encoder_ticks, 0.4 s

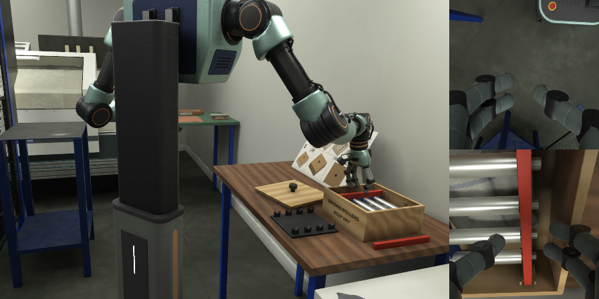R joints -1 36 89 29 -79 -52, 450 -477 112, 16 -12 -98, 62 78 0, 40, tips 0 -28 146, 12 33 146, -12 27 147. L joints -21 21 123 20 -100 12, 303 299 137, 0 0 -100, -100 0 0, 18, tips 0 18 145, 12 -17 147, -12 -17 147. Torso joints 935. Base. Camera -788 -681 525, 82 51 -24, 54 -84 3
2041,2458,3058,2379,1146,1461,40,0,-28,146,12,33,146,-12,27,147,1807,2287,3448,2274,913,2180,18,0,18,145,12,-17,147,-12,-17,147,935,0,0,2048

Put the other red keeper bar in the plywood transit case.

1955,2676,3042,2648,1171,1457,67,0,-42,146,12,42,146,-12,41,147,1806,2288,3448,2275,914,2180,18,0,17,145,12,-17,147,-12,-17,147,936,0,0,2048
